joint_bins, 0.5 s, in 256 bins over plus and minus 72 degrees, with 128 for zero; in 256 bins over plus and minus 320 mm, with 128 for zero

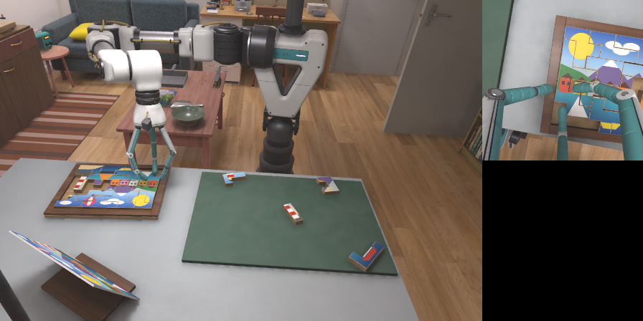R joints 97 82 -85 120 -92 84 -42, 450 -322 44, 19 5 -98, -16 -98 -8, 38, tips 0 -25 199, 22 13 199, -22 13 200. Torso joints 276. Base. Camera 1127 24 615, -81 -13 -58, -18 98 4

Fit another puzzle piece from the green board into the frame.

135 99 123 121 135 140 156 55 128 128 128 128 128 128 128 128 128 128 128 128 128
